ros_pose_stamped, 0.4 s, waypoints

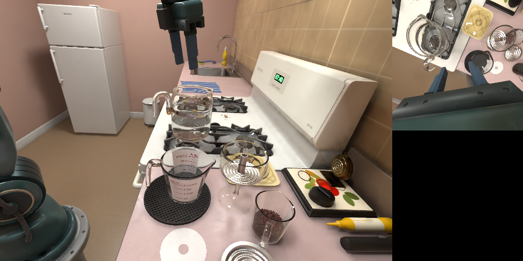R 375 -16 1238, 22 -1 -98, -16 -99 -3, 51. Camera 48 -372 1308, 64 60 -47, 70 -71 5
pose: {position: {x: 0.3752, y: -0.0157, z: 1.2381}, orientation: {x: -0.991, y: 0.079, z: -0.109, w: 0.006}}
gripper: {position: 0.0514}

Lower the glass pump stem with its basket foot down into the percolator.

pose: {position: {x: 0.3630, y: -0.1393, z: 1.1573}, orientation: {x: -0.943, y: 0.193, z: -0.267, w: -0.046}}
gripper: {position: 0.0401}
